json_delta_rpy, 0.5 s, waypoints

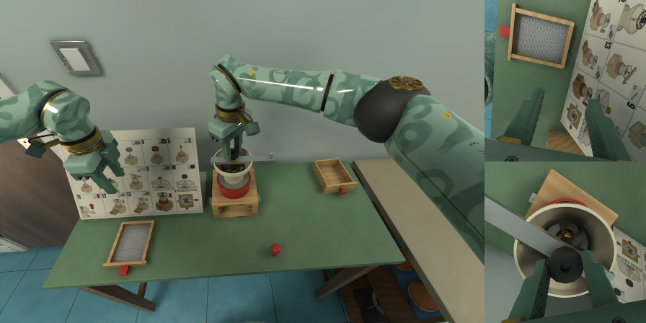R 526 -6 1048, -1 0 -100, -71 70 1, 34. L 450 297 1042, 0 0 -100, 100 -1 0, 44. Base. Camera 124 -5 1439, 68 -5 -73, -7 -100 0

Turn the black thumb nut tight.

{"right": {"position": {"x": 0.5, "y": -0.8, "z": 0.5}, "rotation": {"roll": 0.6, "pitch": 0.0, "yaw": 30.8}, "grip": 0.45}, "left": {"position": {"x": 0.1, "y": -0.5, "z": 0.0}, "rotation": {"roll": 0.0, "pitch": 0.0, "yaw": -0.1}}, "base": {"forward": 0.0, "left": -0.1, "turn_left": 0.0}}
